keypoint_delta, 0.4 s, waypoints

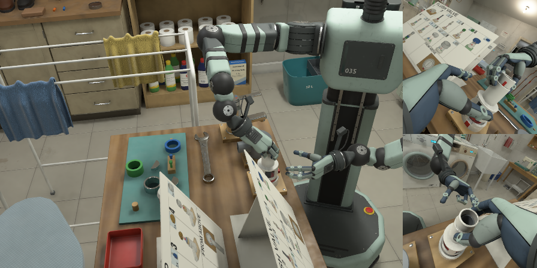R 161 801 910, 33 90 29, 65 1 -76, 34, tips 13 13 105, 20 60 105, 5 60 105, -9 36 47. L 234 827 886, -91 9 40, 41 0 91, 78, tips 13 7 104, 20 -82 107, 5 -86 105, -8 -34 56. Base. Camera 950, -3 62 78, 100 6 0

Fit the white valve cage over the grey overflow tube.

R500505500509501488490500511t502521495i499489497m500491497r500500500 L500500500502500504499500496t500500500i500496499m500500500r500500500 B500500500
